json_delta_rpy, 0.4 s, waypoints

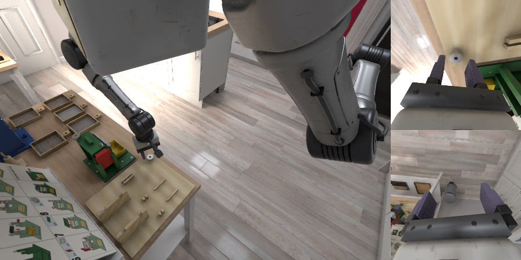R 575 -235 314, 3 7 -100, 52 -85 -4, 94. L 26 130 50, 0 0 -100, -99 10 0, 44. Base. Camera -111 -393 721, 41 56 -72, 82 -57 3

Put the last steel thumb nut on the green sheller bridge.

{"right": {"position": {"x": 0.3, "y": 0.0, "z": 0.1}}, "left": {"position": {"x": -1.1, "y": 0.3, "z": -27.6}, "rotation": {"roll": 0.0, "pitch": 0.0, "yaw": -0.1}}}
